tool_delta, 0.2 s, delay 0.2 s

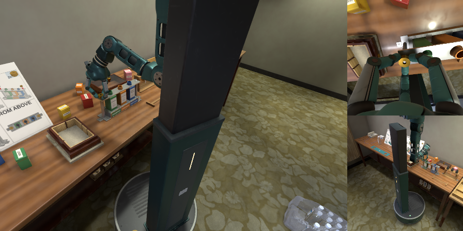R -285 495 752, 0 100 0, 95 0 31, 22, tips 0 -21 153, 16 9 152, -16 9 152. Base. Camera 634, 7 61 79, 99 -12 0

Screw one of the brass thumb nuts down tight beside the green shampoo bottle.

R501500499500501552499t500499500i501500500m499500500 B500500500
